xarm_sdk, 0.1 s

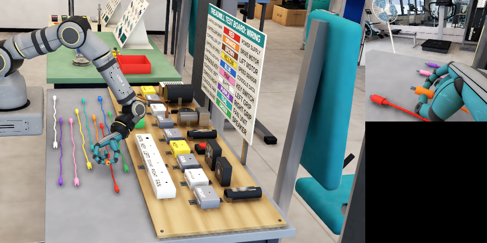R 365 -283 839, 1 -71 -71, -100 -1 0, 2, tips 14 28 90, 17 48 91, 5 38 52. Base. Camera 219 -1596 1542, 26 89 -38, 97 -25 7
arm.set_servo_cartesian([364.6, -282.8, 839.0, -180.0, -44.9, -89.2])
arm.set_gripper_position(18)
arm.move_thumb(14.0, 28.3, 90.2)
arm.move_index(17.1, 47.6, 91.5)
arm.move_middle(5.4, 37.6, 52.4)
base.move(0.0, 0.0, 0.0)

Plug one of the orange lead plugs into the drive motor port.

arm.set_servo_cartesian([367.4, -278.5, 844.6, -179.5, -44.3, -90.5])
arm.set_gripper_position(0)
arm.move_thumb(15.7, 38.6, 84.9)
arm.move_index(17.6, 36.9, 85.4)
arm.move_middle(5.4, 37.6, 52.3)
base.move(0.1, 0.1, 0.0)
